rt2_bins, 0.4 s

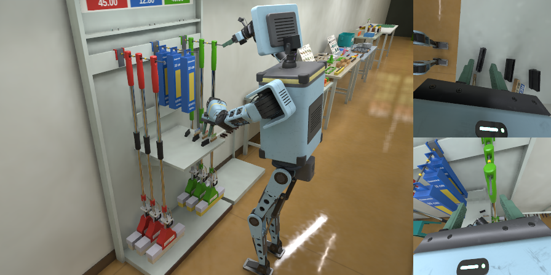R 448 -133 632, 85 9 -52, 11 -99 0, 76. L 497 16 76, 4 36 -93, 100 -10 0, 36. Base. Camera -477 1463 961, 49 -74 -46, -83 -56 0

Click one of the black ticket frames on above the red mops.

0 128 128 128 128 128 128 78 128 133 118 128 128 128 172 128 128 128
